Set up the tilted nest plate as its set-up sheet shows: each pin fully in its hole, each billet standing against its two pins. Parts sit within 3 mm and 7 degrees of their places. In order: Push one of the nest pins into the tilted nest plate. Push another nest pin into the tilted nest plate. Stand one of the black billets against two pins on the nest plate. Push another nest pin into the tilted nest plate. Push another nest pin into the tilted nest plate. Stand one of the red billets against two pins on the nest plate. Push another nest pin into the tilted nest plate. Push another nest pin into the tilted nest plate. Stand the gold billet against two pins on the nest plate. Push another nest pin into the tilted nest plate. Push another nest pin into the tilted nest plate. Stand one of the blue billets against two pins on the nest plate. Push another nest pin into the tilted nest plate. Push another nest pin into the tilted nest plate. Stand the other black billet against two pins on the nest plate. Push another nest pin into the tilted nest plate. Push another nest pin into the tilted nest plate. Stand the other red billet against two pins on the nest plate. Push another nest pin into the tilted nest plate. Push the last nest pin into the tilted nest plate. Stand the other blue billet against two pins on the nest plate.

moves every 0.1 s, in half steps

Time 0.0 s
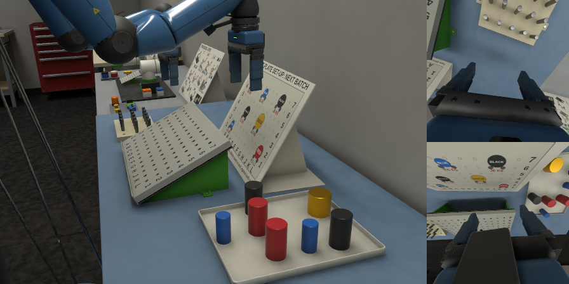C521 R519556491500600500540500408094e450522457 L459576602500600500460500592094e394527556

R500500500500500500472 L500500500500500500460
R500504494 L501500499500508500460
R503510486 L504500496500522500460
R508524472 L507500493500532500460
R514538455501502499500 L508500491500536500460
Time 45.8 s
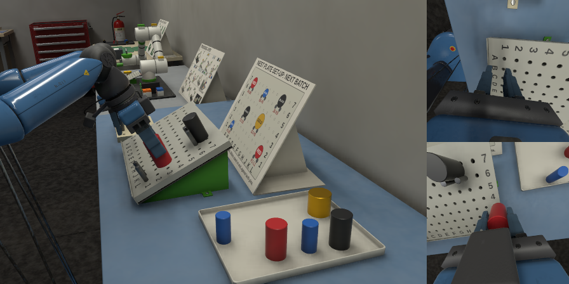C521 R465584462546588513528499404039e399545385 L430598536516599500598484514027e351550499

R442522555 L468500606499486516500
R468542538501500499500 L467498605499488516500
R487548521 L467496605500488514500
R497538509 L467494605501490513500
R500526500 L468496603501492510500
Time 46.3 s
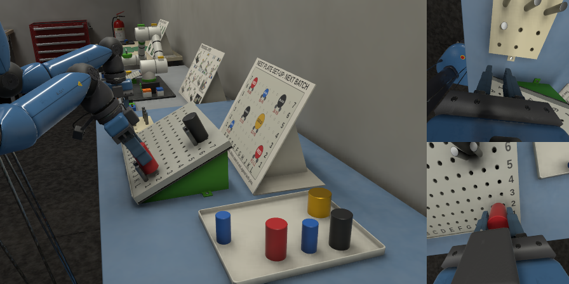C521 R456594471549586514528500404039e407546386 L421598565504600500597497525027e362549510

R500516497 L468504601501494507500
R499508499 L474524581501496504500
L485552550
L493556521
L499540507
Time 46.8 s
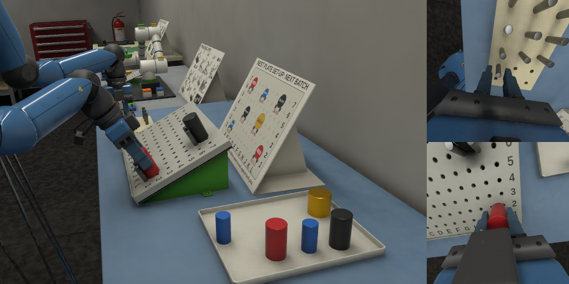C521 R457596471549586514528500404039e407546385 L416607583500600499596500528027e367546520

L500522500
hold
L499502499
hold
L500500500
hold
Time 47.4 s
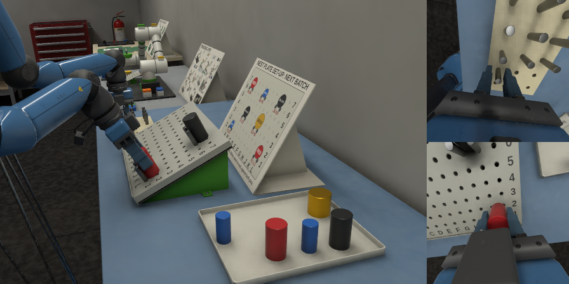C521 R457596471549586514528500404039e407546385 L416610583500600500596500528027e367546520

R497500497499500501537 L500498500500500500473
R497502497
hold
L499500499
hold
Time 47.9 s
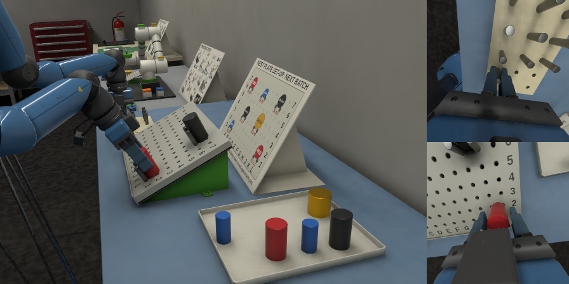C521 R456597471549586514528500404059e407546385 L416610583500600500596500528011e367546520

hold
R500498500500500500500
hold
R500500500
R496492499 L500490500
R490478496 L500472500
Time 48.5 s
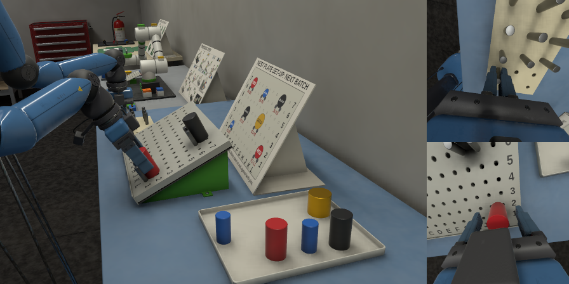C521 R456596471549586514528500404076e407546385 L416609583500600500596500528011e367546520

R484456493 L503450494
R483436489 L506434486
R506432477 L513436462501500499500
R542440466499500501500 L525450432501500496500
R573462463499500504500 L532468414501500493500
